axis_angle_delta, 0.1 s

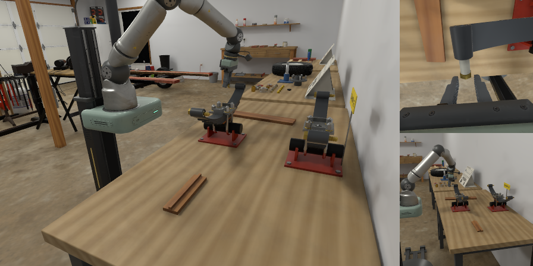R 432 317 988, -17 0 -99, -2 -100 1, 29. Base. Camera 829 -833 1216, -40 84 -37, 91 42 -3

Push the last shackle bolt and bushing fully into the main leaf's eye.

position: -0.5 0.0 0.2; rotation: 0.04 -1.00 0.00 8.4
base: 0.0 0.0 0.0
